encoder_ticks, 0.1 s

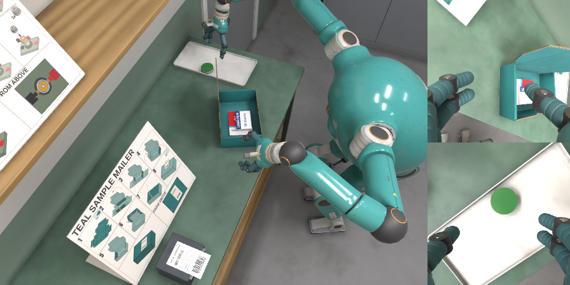R joints 140 87 -95 85 -69 82 -94, 602 -334 116, 20 15 -97, 52 -85 -2, 95, tips 0 -57 145, 12 55 146, -12 55 146. L joints 137 111 -83 124 -66 54 -36, 507 238 173, 51 -50 -70, 0 -81 58, 61, tips 0 40 146, 12 -38 146, -12 -37 146. Torso joints 302. Base. Camera 575 908 1199, 3 -57 -82, -100 1 -4
3646,3032,964,3013,1267,2986,975,95,0,-57,145,12,55,146,-12,55,146,3612,3311,1106,3457,1298,2666,1638,61,0,40,146,12,-38,146,-12,-37,146,302,0,0,2048

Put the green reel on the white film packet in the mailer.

3630,3028,973,2980,1269,2970,904,95,0,-57,145,12,56,146,-12,56,146,3612,3312,1106,3457,1299,2666,1636,61,0,40,146,12,-38,146,-12,-38,146,303,0,0,2048
